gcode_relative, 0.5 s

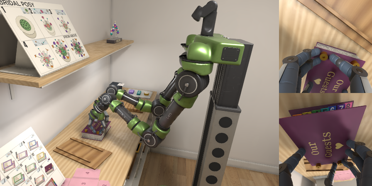R 634 -46 64, -2 41 -91, -100 2 4, 92, tips 0 -55 146, 12 55 146, -12 53 147. L 594 57 62, 0 0 -100, 98 22 0, 19, tips 0 17 145, 12 -20 146, -12 -17 146. Base. Camera 155 1094 760, 17 -92 -36, -98 -20 6

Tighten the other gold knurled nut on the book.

T1 G91 G1 X0.0 Y0.0 Z0.0 A0.0 B0.0 C0.0 S90.9
T2 G91 G1 X-1.8 Y2.5 Z-0.1 A-0.1 B-0.4 C40.8 S19.1
